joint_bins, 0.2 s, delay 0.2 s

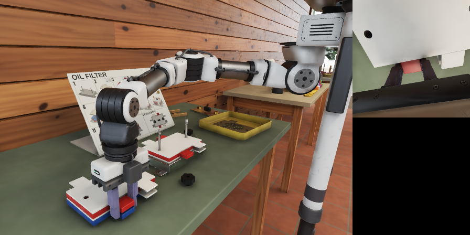R joints -34 96 -101 77 98 -80 110, 432 579 21, -1 1 -100, -1 -100 -1, 36. Torso joints 590. Base. Camera 96 832 346, 59 -76 -29, -79 -62 2

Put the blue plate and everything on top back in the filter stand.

128 130 130 128 129 126 128 60 128 128 128 128
